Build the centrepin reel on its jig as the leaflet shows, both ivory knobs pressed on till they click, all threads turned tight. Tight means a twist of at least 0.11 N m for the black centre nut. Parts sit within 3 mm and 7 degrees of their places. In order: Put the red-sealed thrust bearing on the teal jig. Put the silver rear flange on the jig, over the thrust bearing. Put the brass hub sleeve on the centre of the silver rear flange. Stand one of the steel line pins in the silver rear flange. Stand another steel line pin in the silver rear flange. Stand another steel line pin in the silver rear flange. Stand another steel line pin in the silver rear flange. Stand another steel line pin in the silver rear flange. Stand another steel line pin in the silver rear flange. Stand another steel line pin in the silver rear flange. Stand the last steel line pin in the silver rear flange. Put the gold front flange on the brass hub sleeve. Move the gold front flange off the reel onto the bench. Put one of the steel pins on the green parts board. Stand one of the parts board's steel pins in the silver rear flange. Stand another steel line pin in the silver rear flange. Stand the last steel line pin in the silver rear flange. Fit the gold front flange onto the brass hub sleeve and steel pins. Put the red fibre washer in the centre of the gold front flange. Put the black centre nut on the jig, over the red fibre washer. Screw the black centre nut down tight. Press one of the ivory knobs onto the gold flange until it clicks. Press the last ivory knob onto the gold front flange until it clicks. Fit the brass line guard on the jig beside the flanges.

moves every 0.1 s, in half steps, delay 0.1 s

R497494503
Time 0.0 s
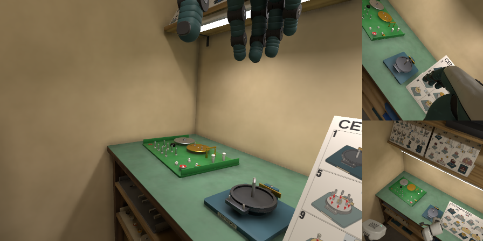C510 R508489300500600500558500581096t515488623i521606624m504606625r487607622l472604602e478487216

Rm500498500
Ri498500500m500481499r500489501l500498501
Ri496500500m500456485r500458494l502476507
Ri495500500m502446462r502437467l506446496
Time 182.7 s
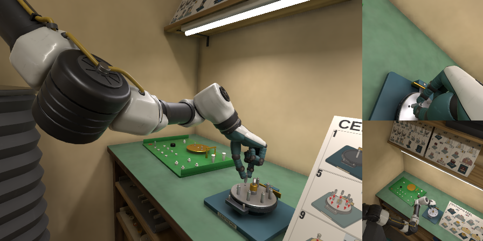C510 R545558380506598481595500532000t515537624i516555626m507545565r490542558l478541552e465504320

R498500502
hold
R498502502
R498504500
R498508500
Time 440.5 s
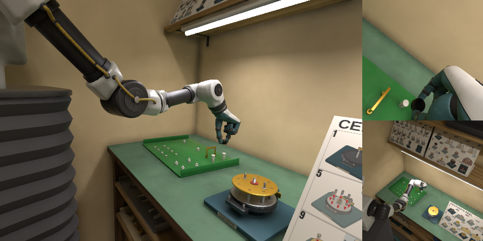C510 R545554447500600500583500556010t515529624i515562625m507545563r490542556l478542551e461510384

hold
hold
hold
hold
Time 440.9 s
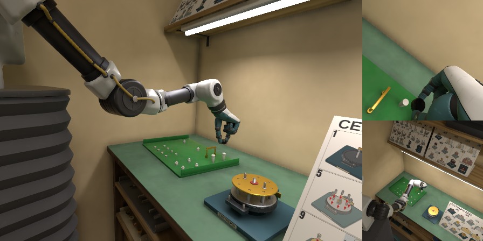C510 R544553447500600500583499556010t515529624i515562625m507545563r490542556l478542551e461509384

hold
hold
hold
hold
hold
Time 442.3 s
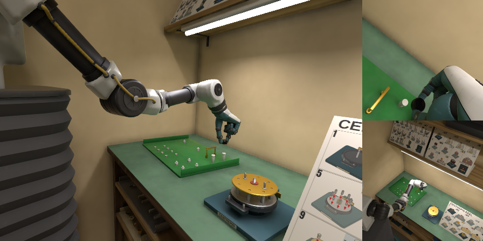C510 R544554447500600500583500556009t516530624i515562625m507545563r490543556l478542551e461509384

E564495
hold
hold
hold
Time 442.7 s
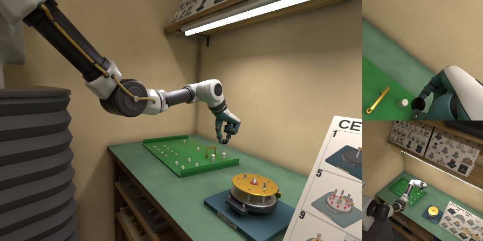C510 R544554447500600500583500556009t516530624i515563625m507545563r489543556l478542551e461509384

hold
hold
Rt500510498
R497496498
R497494489
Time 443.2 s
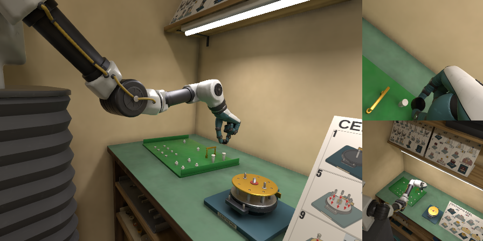C510 R544554447500600500583499556009t516530624i515562625m507545563r489543556l478542551e461509384

R499494474500502500500
R500490447500506500500
R500490419500508500500
R501486400500510500500
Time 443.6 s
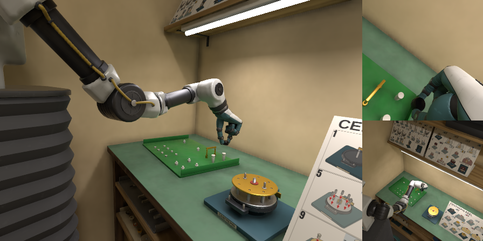C510 R544553438501600500585499553009t516530624i515562625m507545563r489543556l478542551e460514377

R501486388500512500500
R501484384500512500500
R502484382500512500500
R502484382500512500500
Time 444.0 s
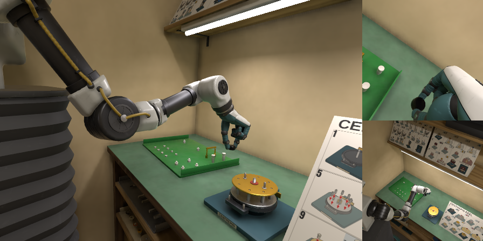C510 R545550416501600501589499546008t516530624i515562625m507545563r489543556l478542551e460521358

R501486384499512502500
R502486382499512502500
R502484382500510500500
R502486382500510500500
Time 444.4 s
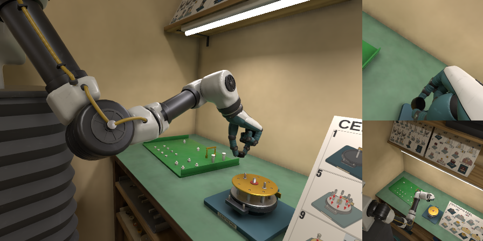C510 R546548393501600501592499539008t516530624i515562625m507545563r489543556l478542551e463520332

R502488386500510500500
R500494402499510502500
R500500419499510502500
R498510451
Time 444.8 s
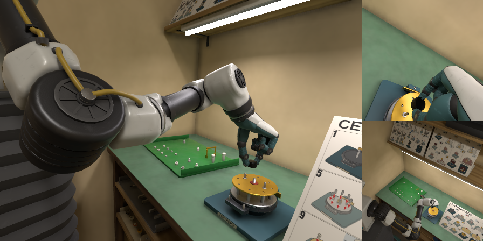C510 R547548373500600500595500532008t516531624i515562625m507545563r489543556l478542551e467508307

R498516478
R499516497
R501510503
hold
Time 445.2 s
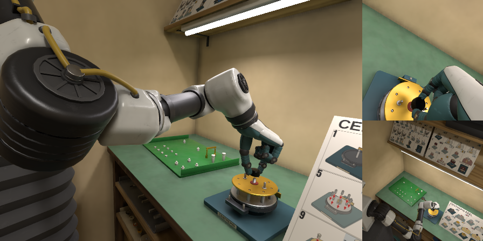C510 R547551370500600500595500531008t516531624i515562625m507545563r489543556l478542551e466507304

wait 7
R499498502
hold
R499500502
R497502501
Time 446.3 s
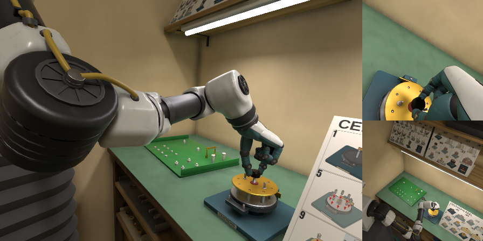C510 R547551370500600500595500531008t516531624i515562625m507545563r489543556l478542551e466507305

R497504501
R497504501
R499506502
R499506502
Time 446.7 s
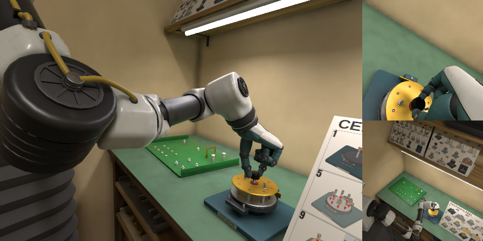C510 R547552370500600500595500531008t516531624i515562625m507545563r489543556l478542551e465508305

R499506502
R499506502
R499504502
hold
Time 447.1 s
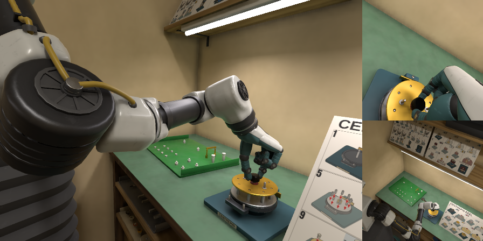C510 R547554370500600500595500531009t515530624i515562625m507545563r489543556l478542551e465509306

hold
R497500501t501505499i501495499m500500501r500500501l500500501
Rt500496500i500503500m500500502r500499502
Rt499496500i501504500m500500503r500499502l500499502
Rt494497500i506502500r500499502l501499502
Rt489501500i511497500m500500502r500500502
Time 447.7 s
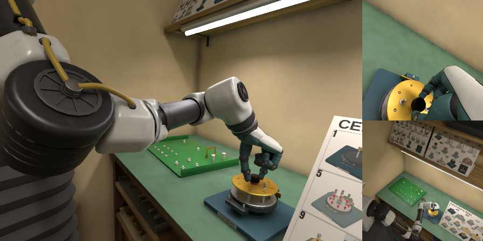C510 R547555370500600500595500531015t515526624i516567625m507545566r490542558l478541552e464509306

Rt487506500i513494500m500500502r500500502l501500501
Rt491508500i509493499l500500501
Rt497508500i502493499m500500502r500500501l500500501
Rt504509499i496491498r500500501
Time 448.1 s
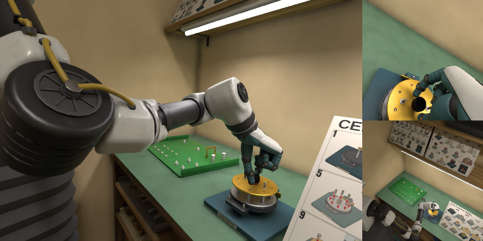C510 R547555370500600500595500531006t501532625i530560625m507545568r490542560l478541554e464509306

Rt508510499i494490498
Rt509506500i495492498r500500501l501500501
hold
Rt509506499i495492497
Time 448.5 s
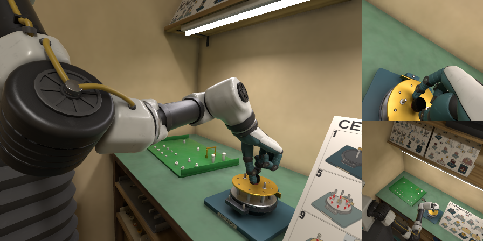C510 R547554370500600500595500531003t503534625i528559626m507545569r490542561l478541555e464509306

Rt509506498i494493497m500500501
Rt510506498i493492497
Rt511507497i494492496
Rt510509497i495491496
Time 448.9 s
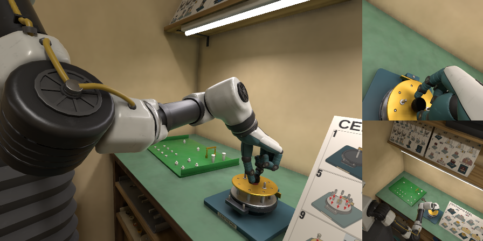C510 R547554370500600500595500532008t507531625i522562626m507545570r490542561l479541555e464509306

Rt509510497i496490496
Rt507511497
Rt503500500i498499500r500500501
Rt501497500i499502500
